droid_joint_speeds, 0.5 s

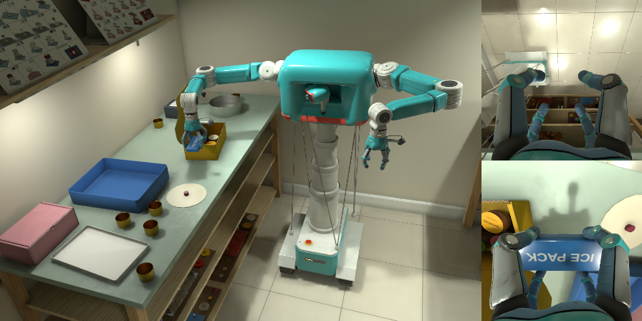R joints 27 86 -25 95 88 -90 49, 400 -543 152, 1 0 -100, 82 -57 1, 84, tips 0 -50 123, 48 0 123, 0 48 123, -46 0 123. L joints 75 67 -71 111 -88 86 104, 431 268 171, -1 0 -100, 72 69 0, 68, tips 0 41 123, 41 0 123, 0 -40 123, -40 0 123. Torso joints 459. Base. Camera 1917 310 1084, -79 -33 -52, -34 94 -8

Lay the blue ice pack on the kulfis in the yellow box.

[0.00, 0.00, 0.00, 0.00, 0.00, 0.00, 0.00, 0.45, 0.000, 0.000, 0.000, -0.002, 0.000, 0.000, 0.000, 0.000, 0.000, 0.000, 0.000, 0.000, 0.00, 0.00, 0.00, 0.00, 0.00, 0.00, 0.00, 0.46, 0.000, 0.000, 0.000, 0.000, 0.000, 0.000, 0.000, 0.000, 0.000, 0.000, 0.000, 0.000, 0.000, -0.121, 0.000, 0.003]
